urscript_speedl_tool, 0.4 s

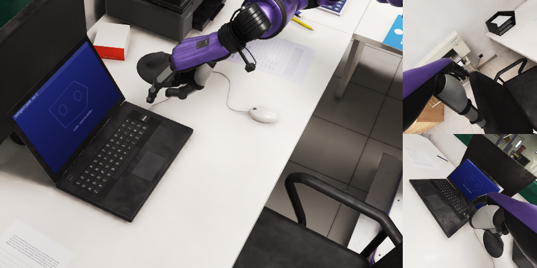R 42 1381 1347, -8 100 -5, -100 -8 4, 0, tips 57 137 166, 51 192 212, 9 70 112, -17 66 102, -39 66 95. L 697 1087 771, 0 100 0, 44 0 90, 168, tips 26 18 216, 37 -182 218, 7 -183 219, -22 -184 213, -49 -181 180. Camera 1511, 5 75 65, 100 -7 0

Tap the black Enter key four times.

speedl(in_tool([0.084, -0.063, -0.160, 0.00, 0.00, 0.00]), a=5) # right
rq_move(255) # right
set_thumb([0.000, 0.000, 0.000]) # right
set_index([0.000, 0.000, 0.000]) # right
set_middle([0.000, 0.000, 0.000]) # right
set_ring([0.000, 0.000, 0.000]) # right
set_little([0.000, 0.000, 0.000]) # right
speedl(in_tool([0.000, 0.000, 0.000, 0.00, 0.00, 0.00]), a=5) # left
rq_move(0) # left
set_thumb([0.000, 0.000, 0.000]) # left
set_index([0.000, 0.000, 0.000]) # left
set_middle([0.000, 0.000, 0.000]) # left
set_ring([0.000, 0.000, 0.000]) # left
set_little([0.000, 0.000, 0.000]) # left
